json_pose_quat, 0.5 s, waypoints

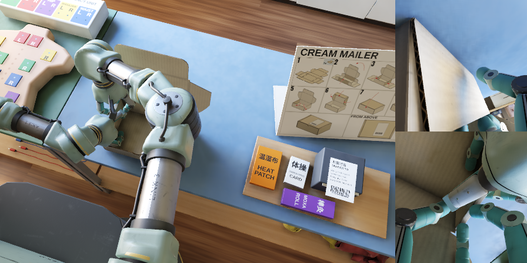R 526 81 89, 1 1 -100, -2 100 1, 28, tips 0 -24 147, 15 12 146, -17 13 146. L 490 86 35, 62 2 -78, -3 100 0, 49, tips 0 31 147, 30 -18 147, -27 -15 147. Base. Camera 166 -278 921, 39 11 -92, 29 -96 1
{"right": {"position": [0.526, 0.081, 0.089], "rotation": [0.006, -0.008, 1.000, 0.007], "gripper": 0.028, "thumb": [0.000, -0.024, 0.147], "index": [0.015, 0.012, 0.146], "middle": [-0.017, 0.013, 0.146]}, "left": {"position": [0.490, 0.086, 0.035], "rotation": [0.330, -0.014, 0.944, 0.005], "gripper": 0.049, "thumb": [0.000, 0.031, 0.147], "index": [0.030, -0.018, 0.147], "middle": [-0.027, -0.015, 0.147]}, "base": [0.000, 0.000, 0.000]}

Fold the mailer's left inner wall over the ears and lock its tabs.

{"right": {"position": [0.507, 0.023, 0.137], "rotation": [0.001, -0.045, 0.999, 0.015], "gripper": 0.040, "thumb": [0.000, -0.023, 0.147], "index": [0.022, 0.013, 0.148], "middle": [-0.029, 0.014, 0.149]}, "left": {"position": [0.488, 0.086, 0.033], "rotation": [0.332, -0.011, 0.943, 0.006], "index": [0.031, -0.015, 0.147], "middle": [-0.027, -0.016, 0.147]}}
